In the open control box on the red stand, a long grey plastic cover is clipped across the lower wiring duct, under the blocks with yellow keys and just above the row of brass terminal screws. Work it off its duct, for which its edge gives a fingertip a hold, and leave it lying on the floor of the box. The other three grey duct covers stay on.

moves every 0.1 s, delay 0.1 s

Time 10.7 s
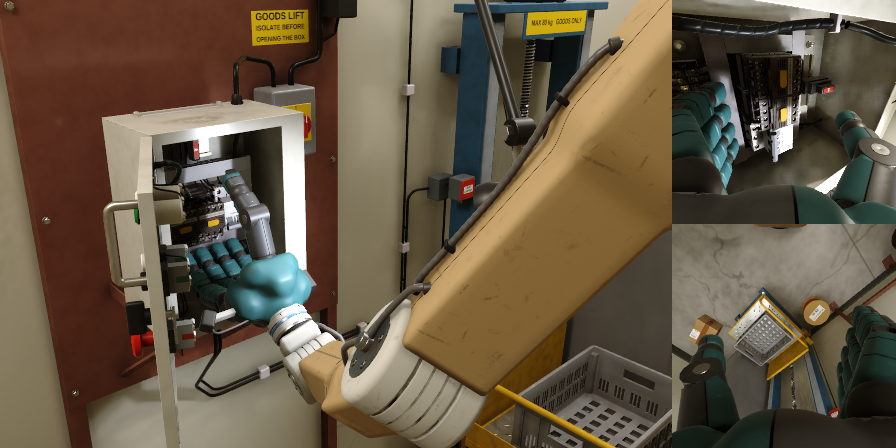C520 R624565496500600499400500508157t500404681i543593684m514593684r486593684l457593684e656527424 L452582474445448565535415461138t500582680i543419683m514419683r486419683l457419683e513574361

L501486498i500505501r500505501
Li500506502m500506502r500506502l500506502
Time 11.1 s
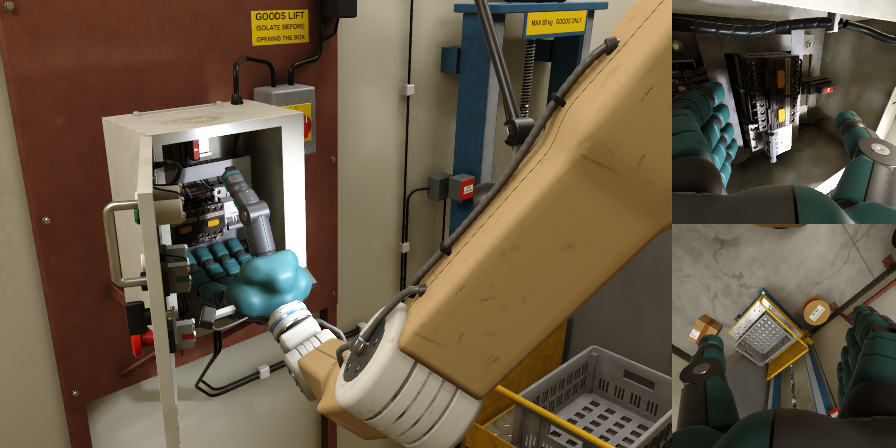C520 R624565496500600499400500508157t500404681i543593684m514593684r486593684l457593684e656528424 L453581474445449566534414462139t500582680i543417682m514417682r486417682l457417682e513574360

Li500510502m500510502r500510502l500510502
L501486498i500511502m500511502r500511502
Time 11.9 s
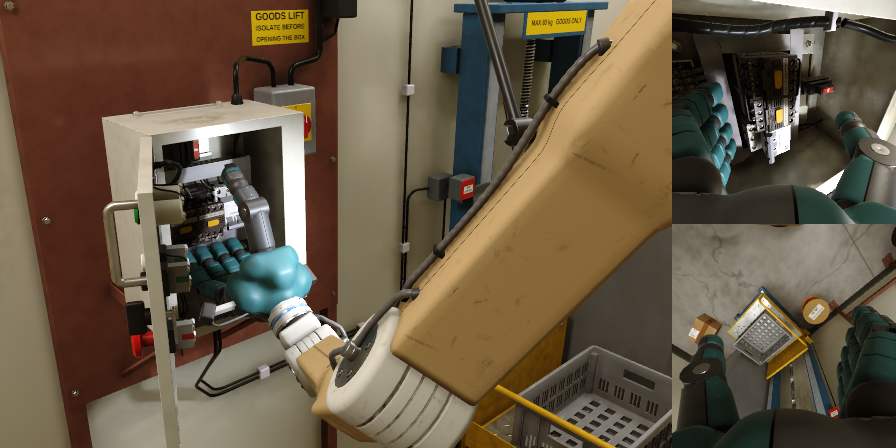C520 R623565497499600500400499508157t500404681i543593684m514593684r486593684l457593684e657529424 L452580474444450567533413463141t500582680i543416682m514416682r486416682l457416682e512574357

L503482497i500519504m500519504r500519504l500519504
L503480497i500520504m500520504r500520504l500520504
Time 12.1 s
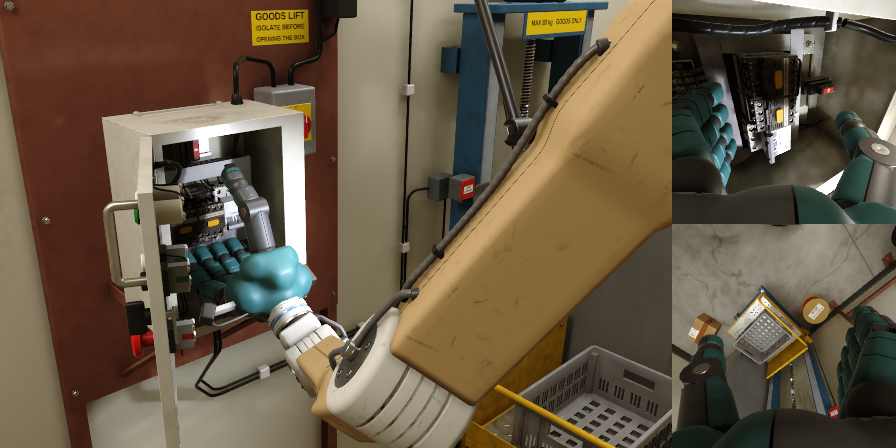C520 R624565497499600501400499508157t500404681i543593684m514593684r486593684l457593684e657529424 L452580474444451567533413463140t500582680i543416682m514416682r486416682l457416682e512574357

L503478497i500520504m500520504r500521504l500520504
Li500521504m500521504r500522504l500521504
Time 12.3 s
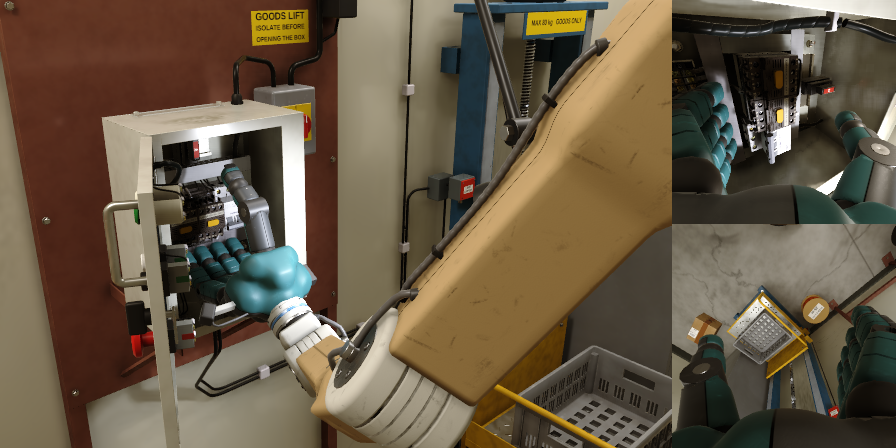C520 R623565497499600501400499508157t500404681i543593684m514593684r486593684l457593684e657529423 L452580474444451567533413464140t500582680i543416682m514416682r486416682l457416682e512573356

Li500522504m500522504r500523504l500522504
Li500523504m500523504r500524504l500523504
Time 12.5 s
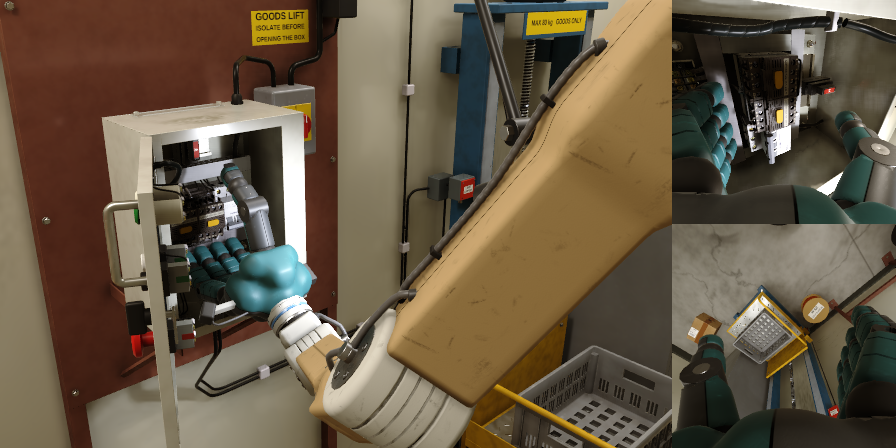C520 R623565497499600501400499508157t500404681i543593684m514593684r486593684l457593684e657529423 L452580474444451567532413464140t500582680i543416682m514416682r486416682l457416682e512573356

Li500524504m500524504r500524504l500524504
L504478497i500525504m500525504r500525504l500525504
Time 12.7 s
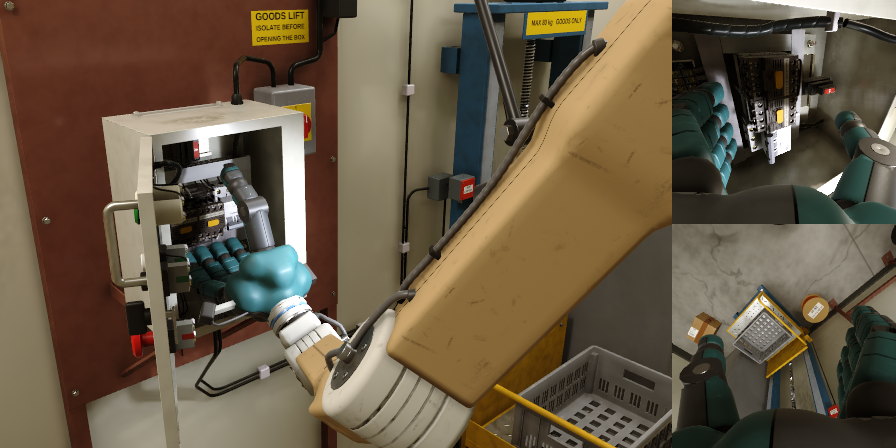C520 R623565497499600501400499508157t500404681i543593684m514593684r486593684l457593684e657529423 L453581474444452567532412464139t500582680i543417683m514417683r486417683l457417683e511573355

L504477499
L504476499i500525503m500525503r500526503l500525503
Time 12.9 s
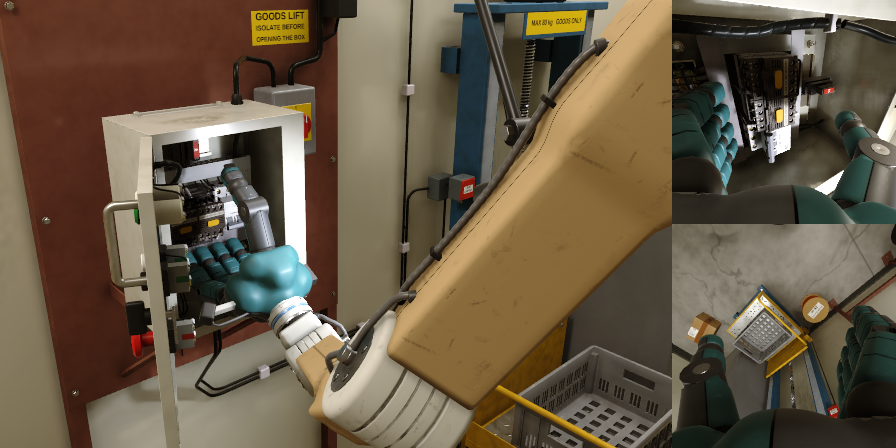C520 R623565497499600501400499508157t500404681i543593684m514593684r486593684l457593684e657529423 L453581474444452567532412464138t500582680i543418683m514418683r486418683l457418683e511573355

Li500526503m500526503r500526503l500526503
hold
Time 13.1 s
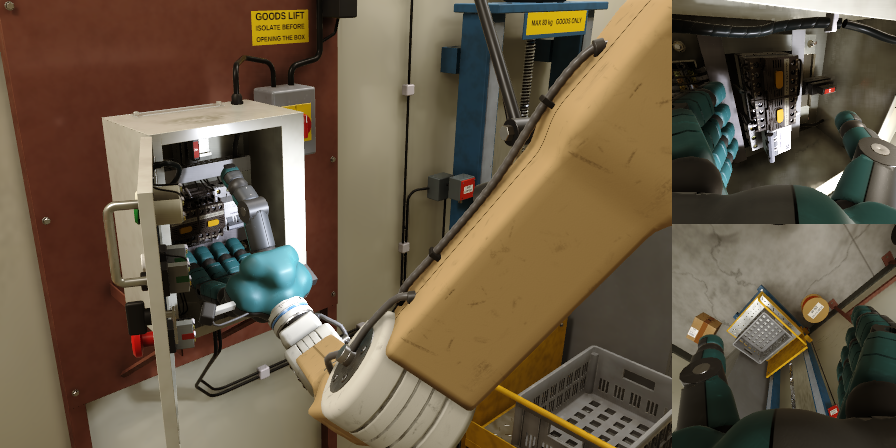C520 R623565497499600501400499508157t500404681i543593684m514593684r486593684l457593684e657529423 L452581474444453568532412465137t500582680i543419683m514419683r486419683l457419683e511573355

R505498491 L505475498507500507500r500526503
R505498491 Li500526503m500525503l500525503
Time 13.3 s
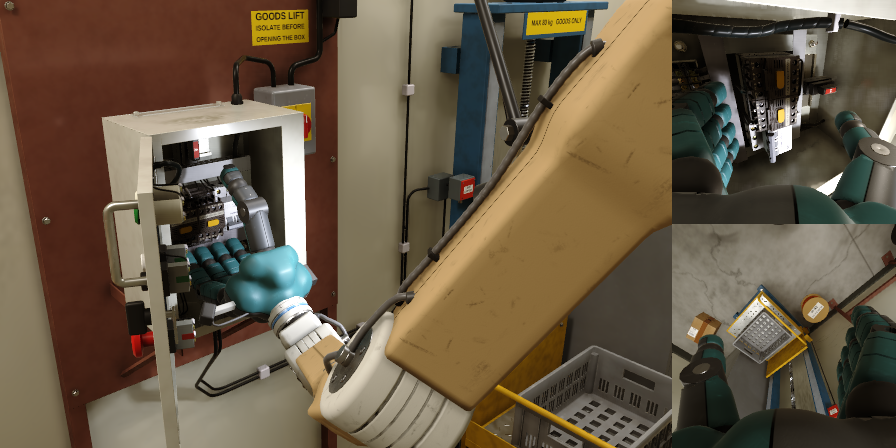C520 R623565497499600501400499508157t500404681i543593684m514593684r486593684l457593684e657529423 L452581474444453568532412465137t500582680i543420683m514420683r486420683l457420683e511573355

Lm500526503l500526503
L504476499r500526503
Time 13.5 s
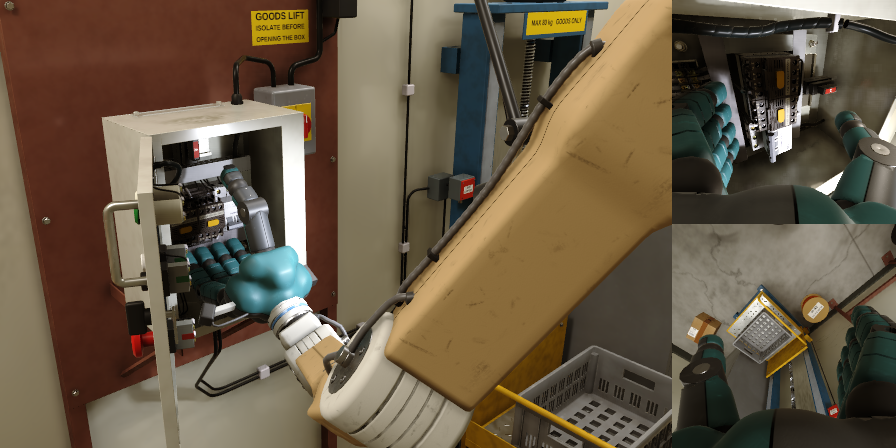C520 R623565497499600501400499508157t500404681i543593684m514593684r486593684l457593684e657529423 L452581474444453568532412465137t500582680i543420683m514420683r486420683l457420683e511573355

L502479502i500526503
L501481503i500526503m500526503r500526503l500526503
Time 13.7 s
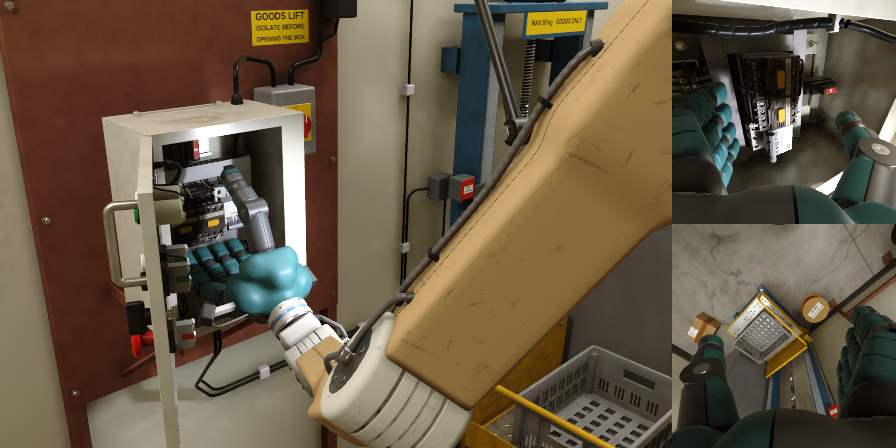C520 R623565497499600501400499508157t500404681i543593684m514593684r486593684l457593684e657529423 L452582474444452568532412465135t500582680i543422683m514422683r486422683l457422683e512573356

L501480502r500525503
hold
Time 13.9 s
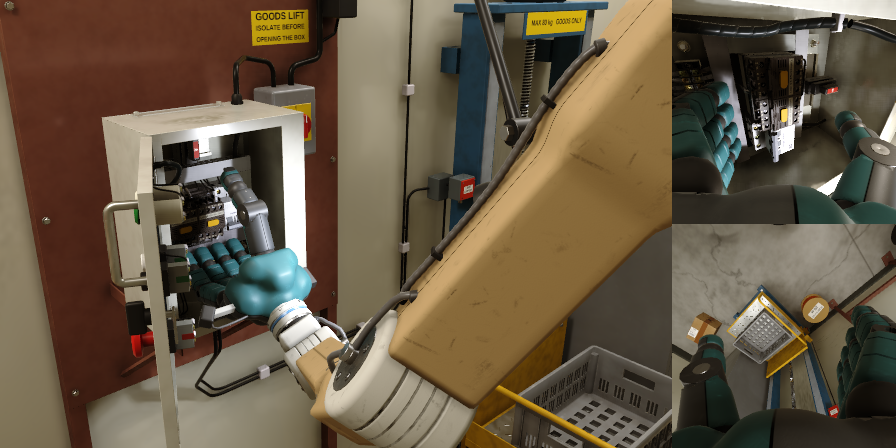C520 R624565497499600501400499508157t500404681i543593684m514593684r486593684l457593684e657529423 L452582474444452568532412465133t500582680i543424684m514424684r486424684l457424684e512574357

hold
Li500521502m500521502r500521502l500521502
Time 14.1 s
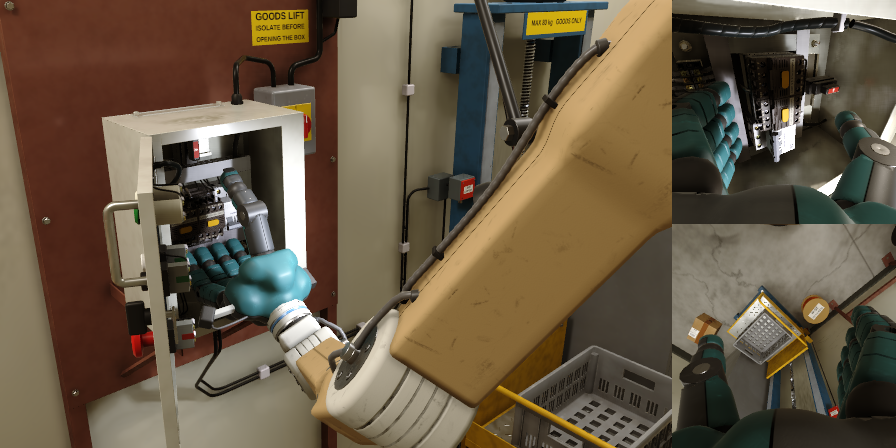C520 R623565497499600500400499508157t500404681i543593684m514593684r486593684l457593684e657529424 L452582474444453568532412465132t500582680i543424684m514424684r486424684l457424684e512574357

L501479501
L502482501i500520502m500520502r500520502l500520502
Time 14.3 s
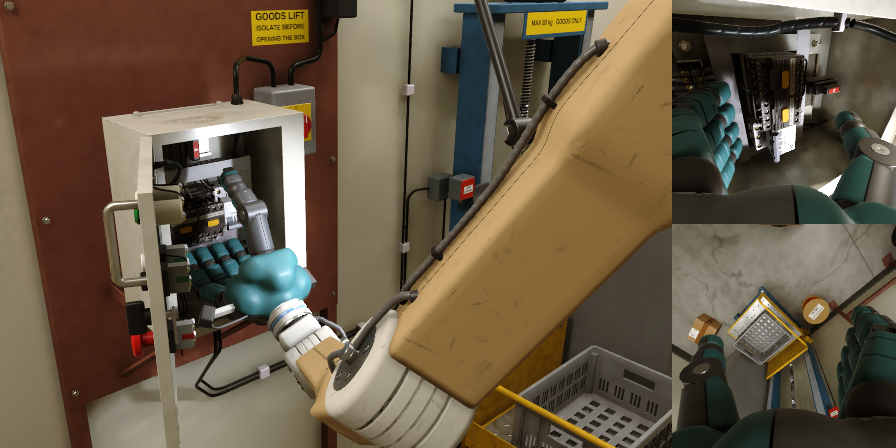C520 R623565496499600500400499508157t500404681i543593684m514593684r486593684l457593684e657529424 L452582474444453568532412465132t500582680i543425684m514425684r486425684l457425684e512574357

L502485500i500519503m500519503r500519503l500519503
L502488500i500517503m500517503r500518503l500517503
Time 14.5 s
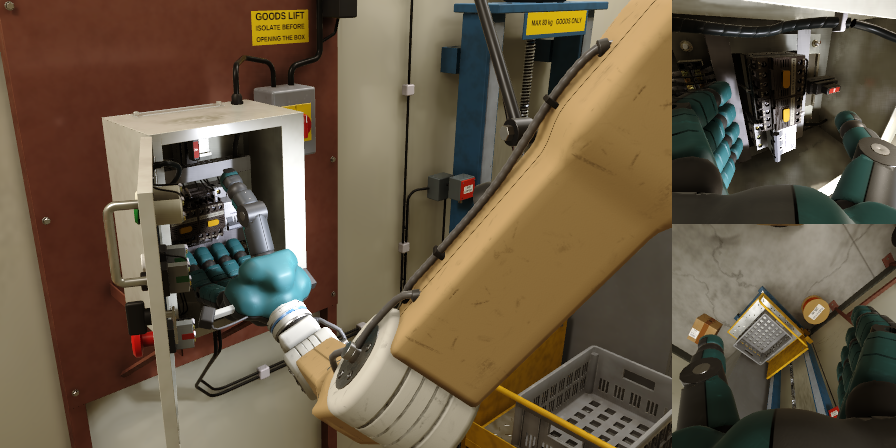C520 R624565496499600500400499508157t500404681i543593684m514593684r486593684l457593684e657528424 L452583474444452567532412464131t500582680i543426684m514426684r486426684l457426684e513574358

L502489500i500516502r500516502
Li500514502m500514502r500514502l500514502
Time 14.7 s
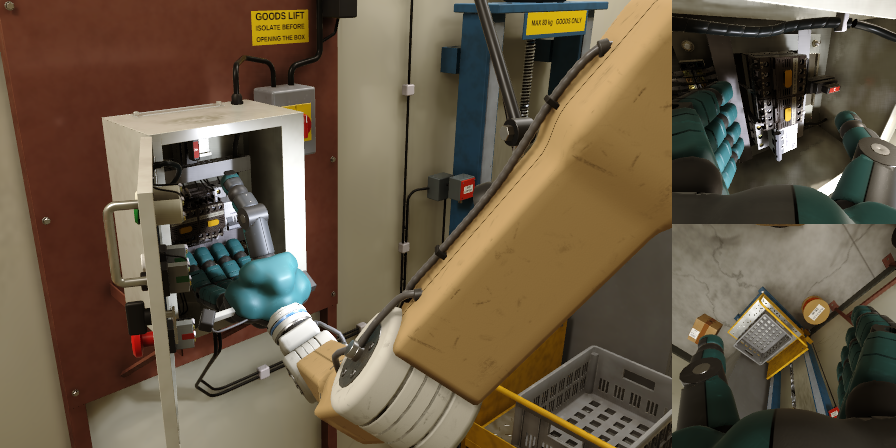C520 R624565496499600500400499508157t500404681i543593684m514593684r486593684l457593684e657528424 L452583474444451567533413464129t500582680i543427685m514427685r486427685l457427685e513574359

R502499497 Li500512502m500512502r500512502l500512502
Li500511501m500511501r500511501l500511501
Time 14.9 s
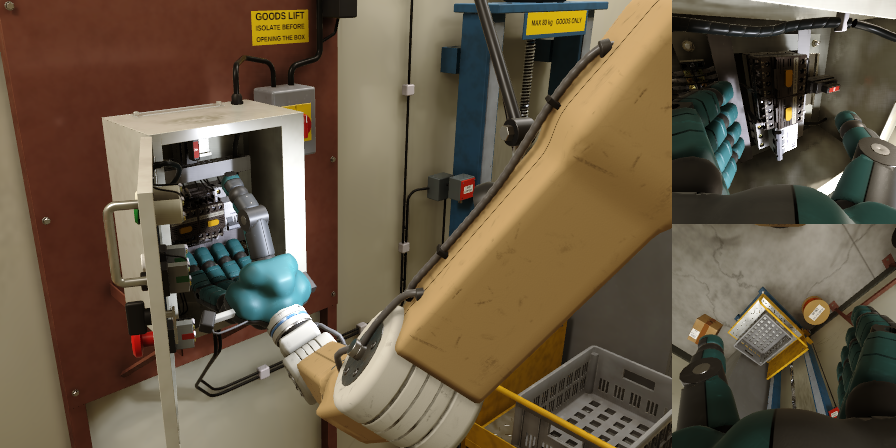C520 R624565496500600499400500508157t500404681i543593684m514593684r486593684l457593684e657528424 L452583474444451567533413463129t500582680i543427685m514427685r486427685l457427685e513574360

Li500510501m500510501r500510501l500510501
L502488500i500509501m500509501r500509501l500509501
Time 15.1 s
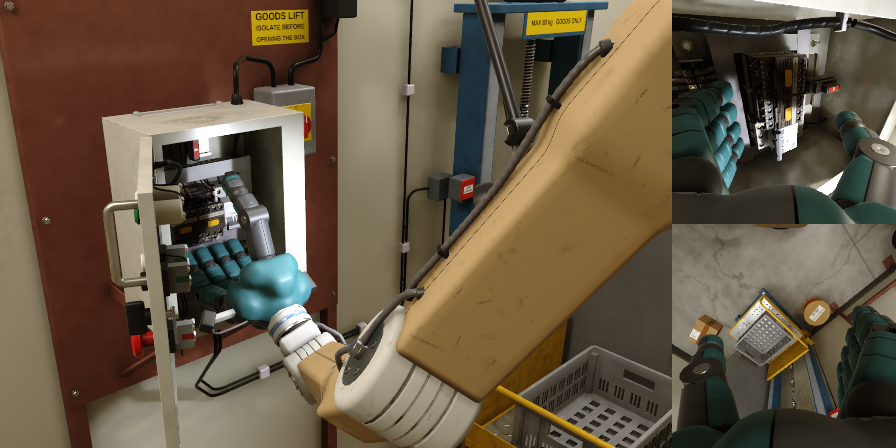C520 R624565496500600499400500508157t500404681i543593684m514593684r486593684l457593684e657528424 L452583474444450567533413463130t500582680i543426685m514426685r486426685l457426685e513574360

R502498498 L502491499i500509501m500509501r500509501l500508501
L502495499i500508501m500508501r500508501l500508501
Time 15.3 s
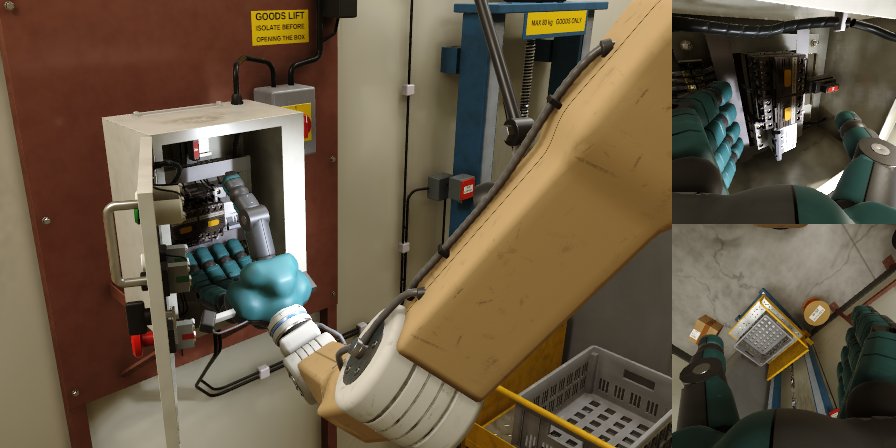C520 R624565496500600499400500508157t500404681i543593684m514593684r486593684l457593684e657528424 L452583474445450566534414463131t500582680i543426685m514426685r486426685l457426685e514574361

L502498499i500507501m500507501r500507501l500507501
L502499499i500506501m500506501r500506501l500506501
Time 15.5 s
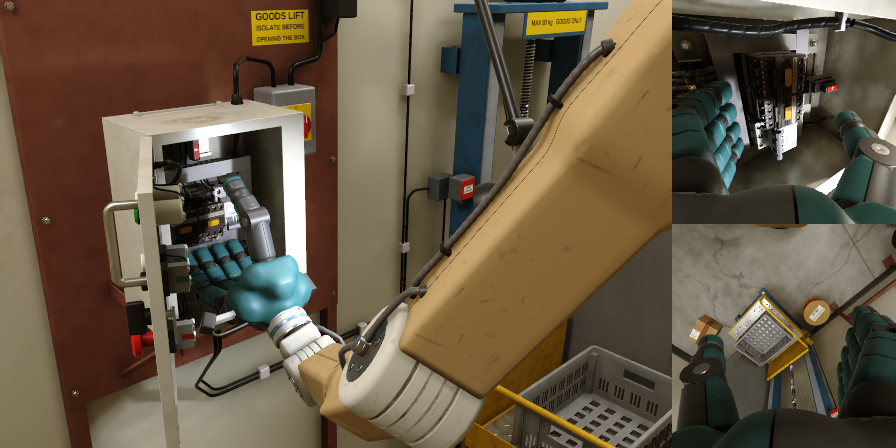C520 R624565496500600499400500508157t500404681i543593684m514593684r486593684l457593684e657527424 L453584474445448566535415462130t500582680i543426685m514426685r486426685l457426685e515574363

Li500505501m500505501r500505501l500504501
L500498497i500503501m500503501r500503501l500503501
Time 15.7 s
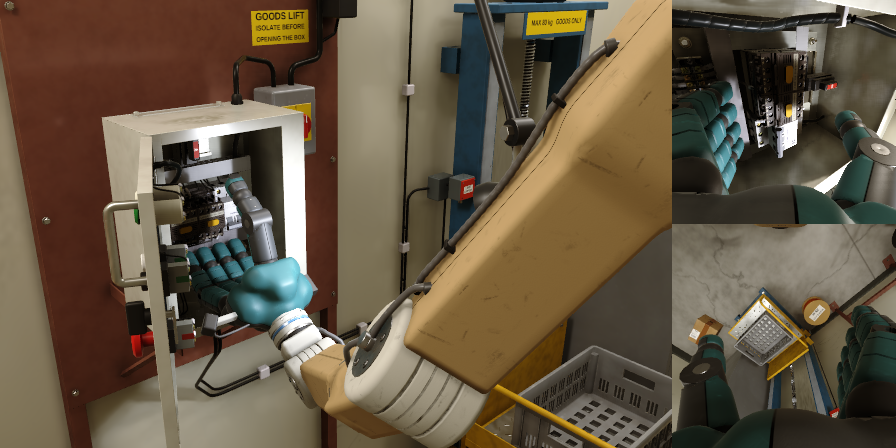C520 R624565496499600499400500508157t500404681i543593684m514593684r486593684l457593684e657527424 L453584474446447565535415461130t500582680i543427685m514427685r486427685l457427685e515574364

Li500502500m500502500l500502500
R501498497 Li500502500m500502500r500502500l500502500
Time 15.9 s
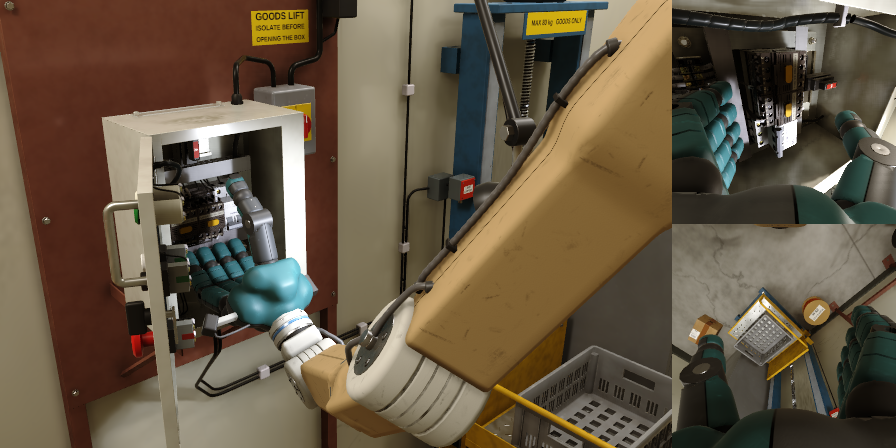C520 R624565496499600500400500508157t500404681i543593684m514593684r486593684l457593684e656527424 L453584474446447565536415461131t500582680i543426685m514426685r486426685l457426685e515574364

Li500501500m500501500r500501500l500501500
L500499496i500501500m500501500r500501500l500501500
L500501496i500501500m500501500r500500501l500500501
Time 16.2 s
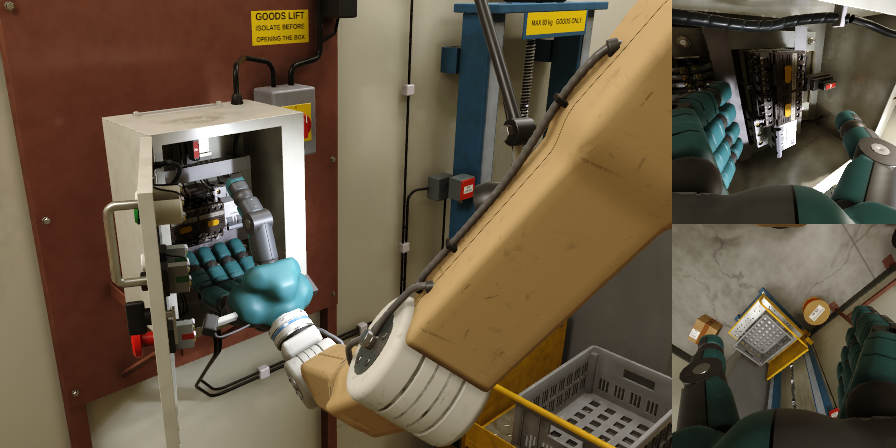C520 R624565496500600500400500508157t500404681i543593684m514593684r486593684l457593684e656527424 L453584474446447565536416460132t500582680i543425684m514425684r486425684l457425684e515574364

L500502495i500501500m500500501l500499500
Li500499500m500499500r500499500l500498500
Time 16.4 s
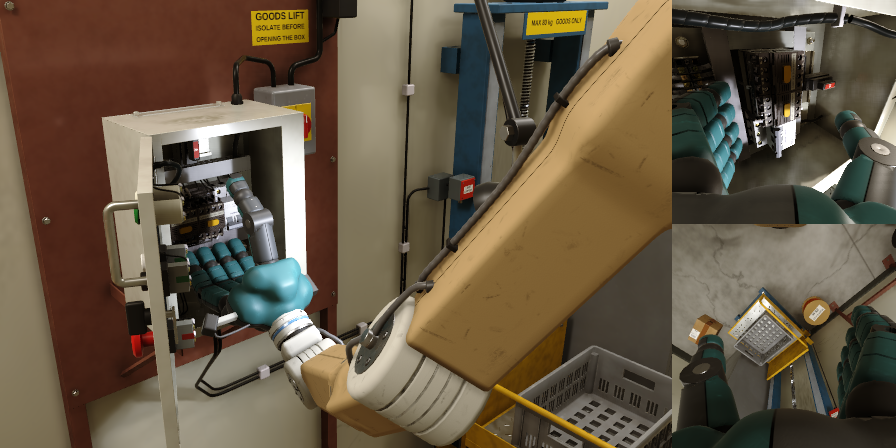C520 R624565496499600500400500508157t500404681i543593684m514593684r486593684l457593684e656527424 L453584474446446565536416460132t500582680i543424684m514424684r486424684l457424684e515574365

Lr500498500l500497500
Lr500498499l500498499
